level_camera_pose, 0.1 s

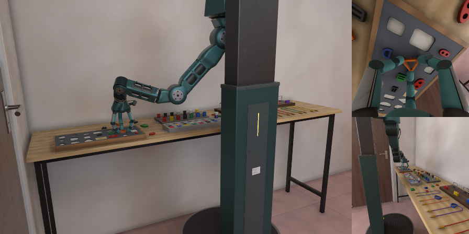R -282 388 1372, 0 100 0, 33 0 -94, 36, tips 0 -25 153, 24 14 152, -23 13 153. Base. Camera 426, -1 24 97, 100 3 0
R430597593500600500533500406036t500500500i500500500m500500500 B500500500

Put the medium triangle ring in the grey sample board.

R430597593500600500533500406035i499500500m501500500
